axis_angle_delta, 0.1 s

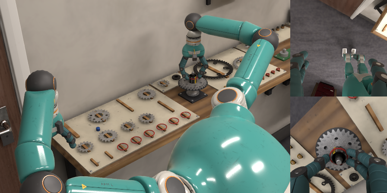R 377 -578 940, 0 2 -100, 85 52 1, 33, tips 0 -27 146, 12 24 147, -12 23 146. L 399 252 1105, 0 0 -100, 0 -100 0, 126, tips 0 75 145, 12 -74 147, -12 -74 147. Base. Camera -331 964 1913, 44 -72 -53, -87 -50 -5

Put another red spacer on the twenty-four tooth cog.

right position: 0.0 0.0 -1.2; gripper: 1.8; thumb: 0.0 0.2 0.0; index: 0.0 -0.2 0.0; middle: 0.0 -0.2 0.0
base: 0.0 0.0 0.0
